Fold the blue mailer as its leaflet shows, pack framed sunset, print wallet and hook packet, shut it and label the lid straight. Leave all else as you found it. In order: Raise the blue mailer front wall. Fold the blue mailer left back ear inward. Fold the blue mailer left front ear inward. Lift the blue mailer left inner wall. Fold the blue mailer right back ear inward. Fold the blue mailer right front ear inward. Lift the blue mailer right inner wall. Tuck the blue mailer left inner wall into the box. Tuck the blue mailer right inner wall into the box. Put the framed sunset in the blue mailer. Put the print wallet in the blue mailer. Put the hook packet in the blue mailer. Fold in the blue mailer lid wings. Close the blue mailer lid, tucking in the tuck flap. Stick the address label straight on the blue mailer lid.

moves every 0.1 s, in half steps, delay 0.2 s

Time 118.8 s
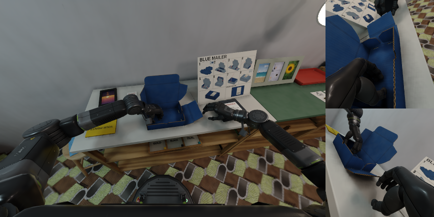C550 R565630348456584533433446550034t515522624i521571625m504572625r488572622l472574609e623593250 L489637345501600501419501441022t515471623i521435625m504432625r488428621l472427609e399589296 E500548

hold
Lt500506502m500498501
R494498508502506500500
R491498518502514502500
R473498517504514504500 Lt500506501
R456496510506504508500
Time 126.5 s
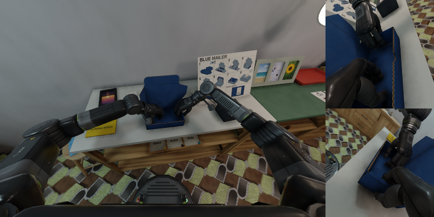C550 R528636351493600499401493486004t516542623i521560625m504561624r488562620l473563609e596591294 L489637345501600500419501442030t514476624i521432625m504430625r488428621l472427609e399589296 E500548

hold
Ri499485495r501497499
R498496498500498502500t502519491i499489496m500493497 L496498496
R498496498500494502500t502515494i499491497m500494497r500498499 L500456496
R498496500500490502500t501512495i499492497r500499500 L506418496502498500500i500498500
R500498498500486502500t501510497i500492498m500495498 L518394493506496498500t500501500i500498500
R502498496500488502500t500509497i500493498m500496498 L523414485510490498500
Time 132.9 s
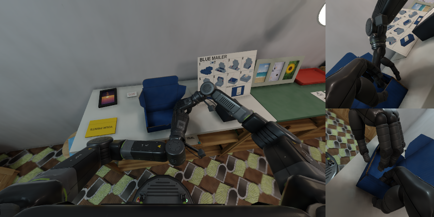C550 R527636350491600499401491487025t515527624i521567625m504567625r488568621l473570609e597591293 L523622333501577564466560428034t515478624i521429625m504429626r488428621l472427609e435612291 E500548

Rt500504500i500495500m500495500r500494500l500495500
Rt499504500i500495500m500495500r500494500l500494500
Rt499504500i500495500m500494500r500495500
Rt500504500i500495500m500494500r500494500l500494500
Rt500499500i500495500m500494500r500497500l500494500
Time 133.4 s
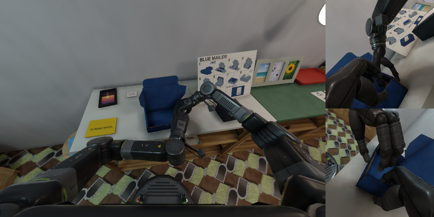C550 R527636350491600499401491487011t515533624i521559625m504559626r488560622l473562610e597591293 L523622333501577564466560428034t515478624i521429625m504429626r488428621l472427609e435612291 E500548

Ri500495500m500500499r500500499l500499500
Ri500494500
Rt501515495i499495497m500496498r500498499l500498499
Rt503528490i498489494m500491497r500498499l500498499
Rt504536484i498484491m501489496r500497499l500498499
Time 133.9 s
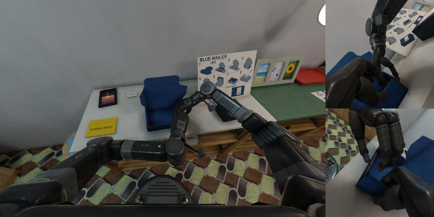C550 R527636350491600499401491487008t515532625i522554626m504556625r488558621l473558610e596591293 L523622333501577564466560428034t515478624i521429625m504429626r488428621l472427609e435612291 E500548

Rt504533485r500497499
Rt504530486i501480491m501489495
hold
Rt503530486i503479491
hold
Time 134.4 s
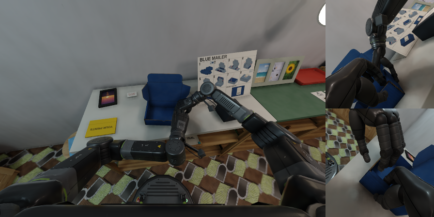C550 R527636350491600499401491487003t515537624i516556625m504554625r488554620l473556608e596591293 L523622333501577564466560428034t515478624i521429625m504429626r488428621l472427609e435612291 E500548

hold
Rt499526488i497484493m501491496 L494504500500510500500
Rt499524490i496487494m501492496 L488508505500522500500
Rt499522491m500492496 L482512507500528500500
Rt499520492i499486494 L482514507500528498500
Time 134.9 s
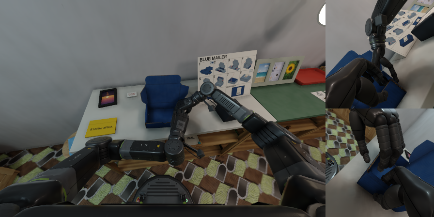C550 R527636350491600499401491487003t516537624i522556626m504555626r488555620l473556608e596591293 L522623334503577564464560429034t515478624i521429625m504429626r488428621l472427609e434612291 E500548

Rt499518493 L488518505500520498500
Rt498518493 L496522500e480494501
Rt498517493i499487494m501493496 L500526498
Rt498513495i499490496m501495497 L500526498
Rt500505499i500497499m500498499r500499500 L498516498
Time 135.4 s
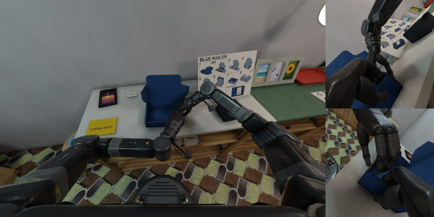C550 R527636350491600499401491487004t516536624i521556626m503554626r488554620l473556608e597591293 L521627335514577562453560436034t515478624i521429625m504429626r488428621l472427609e423609291 E500548

Rt501500500i500501500m499501500r500501500
Rt500499500i500502500m500501500r500502500l500502500
Rt500499500i500502500m500502500r500503500l500503500
R498498498t500499500i500502500m500502500r500503500l500503500
Rt500495500i500505500m500507500r500506500l500506500
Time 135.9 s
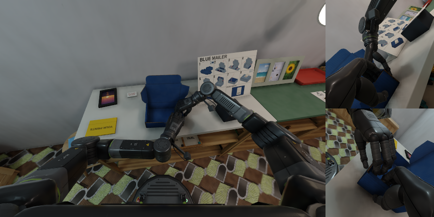C550 R527636350491600499401491487008t516534625i521558626m504556626r488556620l473557608e597591293 L520630335514577562453560435034t515478624i521429625m504429626r488428621l472427609e422610290 E500548

Rt499490500i500509500m500511500r500510501l500509501
Rt499493500l500510501
Rt499497500m500505500
Rr500502500
hold
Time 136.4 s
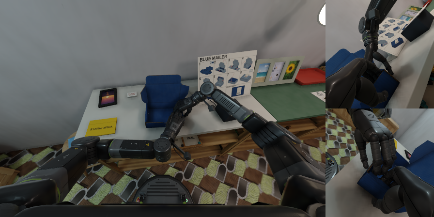C550 R527636350491600499401491487026t515526625i522567626m503567626r488566621l473568609e597591293 L520630335514577562453560435034t515478624i521429625m504429626r488428621l472427609e422610290 E500548

Rr500501500
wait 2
L498482498
L498466498
L500454498
R498498498500502500500 L500458498
R500498498500512500500 L498470498
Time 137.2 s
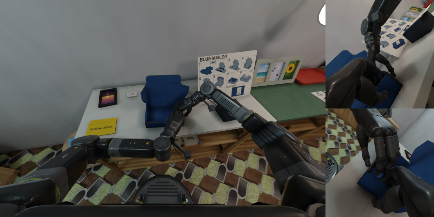C550 R527636350491600499401491487027t515526625i522567626m503568626r488568621l473570609e597591293 L520627335514577562453560436034t515478624i521429625m504429626r488428621l472427609e422609291 E500548

R500498500500522500500 L498484498
R500496500500528500500 Le500494506
R500496500502528500500
R500498500502518500500
R500498498500508500500
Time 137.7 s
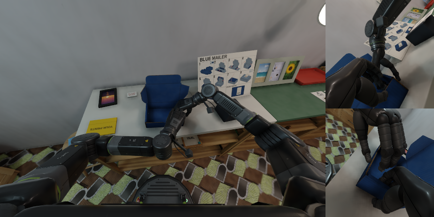C550 R527636350491600500400491501027t515526625i522567626m503568626r488568621l473570609e599592291 L521622335514577562453560436034t515478624i521429625m504429626r488428621l472427609e423608293 E500548

hold
Rt500504500i499496500m501496500r500498500l500497500
R498498500t500506500i499494500m501494500r500496500l500495500
Rt500506500i500494500m500494500r500496500l500495500
Rt500505500i500493500m500494500r500496500l500494500 L498498498
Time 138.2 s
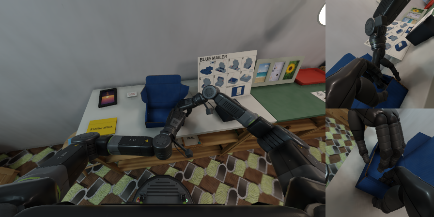C550 R527636350491600500401491506023t515528625i521565626m504566626r488567621l473568609e601592289 L521622335514577562453560435034t515478624i521429625m504429626r488428621l472427609e423607293 E500548

Rt500505500i500493500m500494500r500496500l500494500
Rt500505500i500493500m500494500r500496500l500494500
Rt500501499i500493499m500494499r500496500l500499500
Rt500507498m500498499r500493500l500498499
Rt502520493i499491496m500496498r500491500l500498499
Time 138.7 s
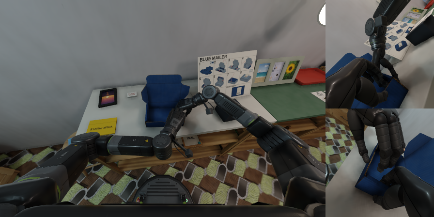C550 R527636350491600500401491506007t515534625i521555626m504557626r488560621l472560610e600592290 L520622335514577562453560435034t515478624i521429625m504429626r488428621l472427609e423607293 E500548

Rt503532486i499486493m500494496
Rt504535483i499484492m501492496r501495498
Rt503533484i498480491m501492496r501494498
Rl500499500
Rr501496498
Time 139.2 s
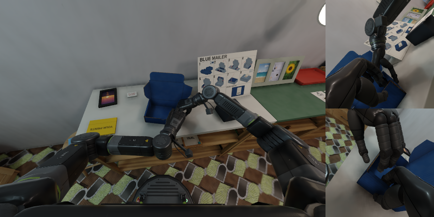C550 R527636350491600501401491506003t517537624i523555626m504555625r487554622l472558609e600592290 L520622335514577562453560435034t515478624i521429625m504429626r488428621l472427609e423607293 E500548

Rr501495498
hold
hold
Rt500530486i494481491m500494497 L492510496500506500500
Rt499529487i494482492 L488522497500510500500
Rt499527488i495483492m500495498 L488528497500510500500
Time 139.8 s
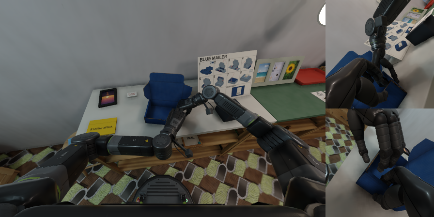C550 R527636350491600501401491506003t518536624i525554626m505554625r488554622l472557609e600592290 L520622335514577562453560435034t515478624i521429625m504429626r488428621l472427609e423607293 E500548

Rt499526489 L494526496
Ri498483493 L498526498
Rt500519493i500488495m500496498r500497498 L500526498
Rt500507498i500496498m500499499r500499500 L498526500
Rt501500500i499500500m500501500r500501500l500501500
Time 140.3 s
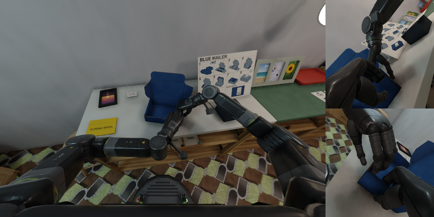C550 R527636351491600501401491506003t516536624i520555626m504555625r488553622l472557609e601592290 L519627334518577562450561439035t515478624i520427625m504429626r488428621l472427609e419608291 E500548

Rt501499500i500501500m500502500r500502500l500502500 Li501506500
Rt501499499i500502500m500502500r500503500l500503500 Li501508500
Rt501499499i500503500m500503500r500503500l500503500 Li502509500
Rt500496499i500507500m500506500r500507500l500505500 Li502511499
Rt500491500i500510500m500510501r500511500l500509500 Li501512499
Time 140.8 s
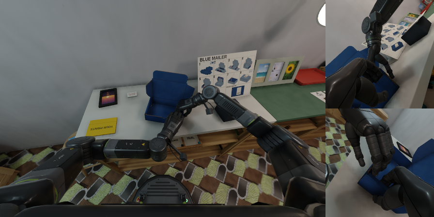C550 R527636351491600501401491506009t516533625i520557626m504556625r488555622l473559609e601592290 L520628334519575563450563440037t515478624i520423626m504429626r488428621l472427609e418609290 E500548

Rt499492500m500508500r500510500l500508500 Li500513498
Rt499497500m500505500 Li500514498
Ri501501500 Li500515498
Li501515497
Li501516497
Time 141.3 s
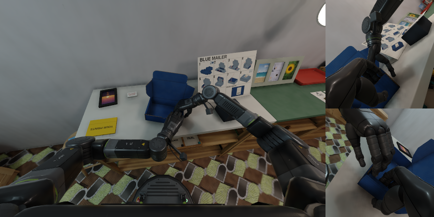C550 R527635351491600501401491506027t515525624i520567626m504567625r488567622l473569609e601592290 L520628335519575563451563440036t515478624i521424626m504429626r488428621l472427609e419609290 E500548

Li501516497
Li501516497
Li500517497
hold
Li500518496
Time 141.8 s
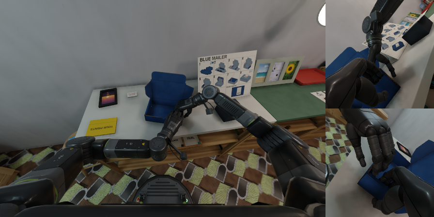C550 R527636351491600501401491506027t515526624i521567626m504567625r488568622l473569609e601592290 L519628335519575563451563440036t515478624i521426626m504429626r488428621l472427609e419609290 E500548

hold
hold
R502500502 Li501518496
hold
Li501518496
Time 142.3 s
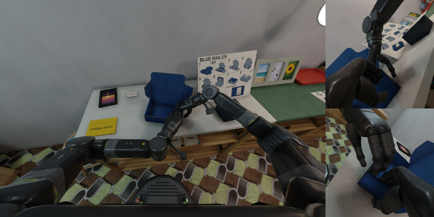C550 R527636351491600501401491506027t515526624i521567626m504567625r488568622l473569609e601592290 L519628335519575563451563440035t515478624i520427626m504429626r488428621l472427609e419609290 E500548

Li501519496
hold
hold
L500520496494500506500i500519495
hold
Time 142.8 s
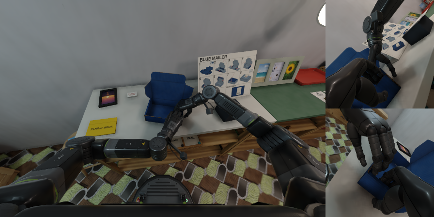C550 R527636351491600501401491506027t515526624i521567626m504567625r488568622l473569609e601592290 L519628335519575563451563440035t515478624i522427626m504429626r488428621l472427609e419609290 E500548

L500504496i499520495e504492510
Ri500497499m500499500r500498500l500499500 L500482496e503484516
Rt500504500i500493499m500495500r500494500l500495500 L500460496i499517496e505480522
Ri500494500 L500438500i500491502e507476524
R498498498t500504500i500496500m500495500r500494500l500496500 L498452498i500486504
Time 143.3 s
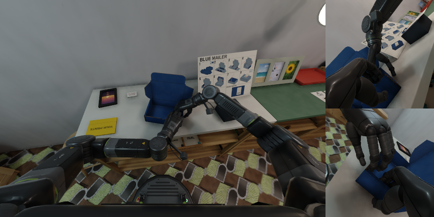C550 R527636351491600500401491506026t515526624i521567626m504567625r488567622l473569609e601592290 L519627334517577562450561438027t515478624i521444622m504429626r488428621l472427609e419608291 E500548

Rt500503500i500496500m500495500r500494500l500496500 L498474498i500486503
R498498498500494500500t500503500i500495500m500495500r500494500l500496500
R498498498500488500500t500503500i500495500m500495500r500494499l500496500
R496498498502482500500t500504500i500495500m500495500r500494499l500496500 Li500498500
R496498498500480500500t500499500i500498500m500495500r500495500l500496500 Li500499500
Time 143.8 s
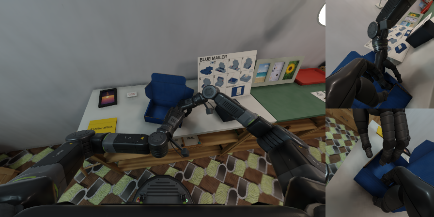C550 R527636351491600500401491505013t515531624i521558625m504559625r487557622l473562609e600592290 L519619335516577561450560438033t515478624i521430625m504429626r488428621l472427609e419605294 E500548

R496498498500480498500i500500499m500495500l500496500
R496498498500482500500t500505499i499496499m500500499r500497500l500493500
R496498498500482500500t500513497i499493498m500500499
R496498498500480500500t501519495i499490497m500499499
R496498498500484500500t501518494i499489496m500497499
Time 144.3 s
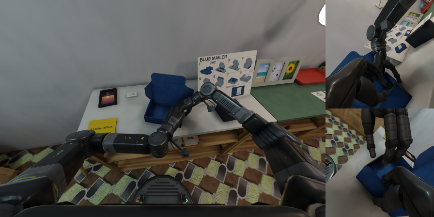C550 R527636351491600499401491490008t516531624i521556626m504552625r487550622l472555609e597591293 L519619334516577561450560438034t515478624i521429625m504429626r488428621l472427609e419605294 E500548

Rt500515495r500499500l500499500
Rt501506498i500495498m500498499r500499500
Rt501499500i500501500m500500499l500501500
Rt501498500i500502500m500501500r500501499l500502500
Rt501498500i500503500m500502500r500502500l500503500
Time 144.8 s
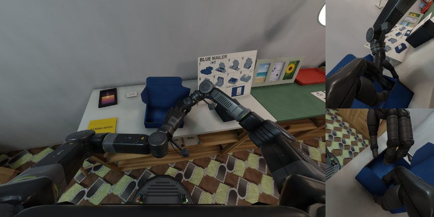C550 R527636350491600498402490480005t515534624i521556626m504553625r487550622l473551609e594591295 L519619334516577561450560438034t515478624i521429625m504429626r488428621l472427609e419605294 E500548

Rt501498500i500503500m500503500r500503500l500503500
Rt500496500i500504500m500504500r500504500l500504500
Rt499491500i500511500m500512500r501510499l499513500
Rt499494500i500509500m500511501r500515500
Rt499498500r500511500l500508500
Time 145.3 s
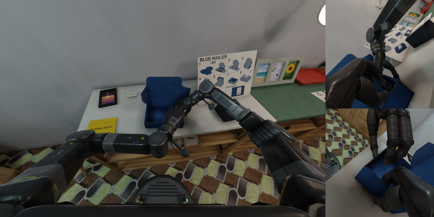C550 R526636351491600498402491480013t516530624i521560626m504557625r487553622l473555609e594591295 L519619334516577561450560438034t515478624i521429625m504429626r488428621l472427609e419605294 E500548

Rm500503500r500508500l500507500
Rr500503500
Rm500501500
Rl500501500
Ri500499499
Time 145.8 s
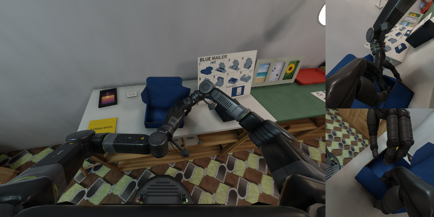C550 R526636351491600498402490480028t515525624i521569626m504568625r487568621l472570609e594591295 L519619334516577561450560438034t515478624i521429625m504429626r488428621l472427609e419605294 E500548

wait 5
R498498496
hold
hold
hold
R498452498 L456496500496502500500t500504500i500496500m500496500r500495500l500495500
R500410496500502498500e519460511 L410496504490502502500t500510500i500490500m500490500r500490500l500490500e407468486
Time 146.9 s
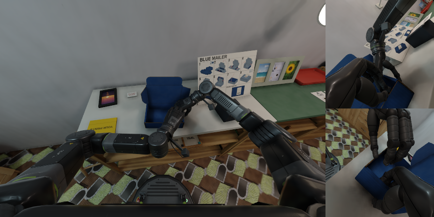C550 R526636350491600498402491480027t515526624i521568625m504568625r487569622l472571609e594591295 L519619334516577561450560438034t515478624i521429625m504429626r488428621l472427609e419605294 E500548

R506396494502510498500 L378496506486504503500t500515500i500485500m500485500r500486500l500485500e375450478
R511426483498518496500 L380498506486504503500t500517500i500483500m500483500r500484500l500485498e376440470
R517454483498528498500 L382500505486504505500t500518500i500483500m500483500r500483500l500487496e380434459
R517470485498536498500 L384498505484504505500t501515500i500485500m500483499r500482500l501491496e384426451
R517486485498542496500 L384498505484504505500t500514499i500489500m500486500r500489500l499488494e391424441
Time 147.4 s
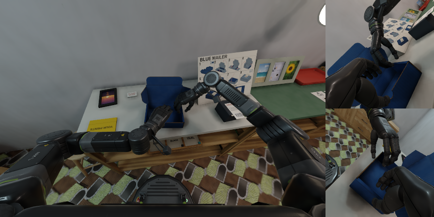C550 R528620349492600499401492486027t515526624i521568625m504568625r487569622l472571609e600584295 L500619334517582555448554435064t515492624i521413625m504413626r488413622l472410609e400597289 E500548

R517488483496544496500 L384498505486504503500i500494499m500491500r500493500l499490495e401420432
R519490481496542496500 L382498505486504503500i500497499r500496500
R521492481498542496500 L384500503484504503500i500497499
R521492481498542496500 L382500505484504505500
R523490481498544496500 L382500505484504505500
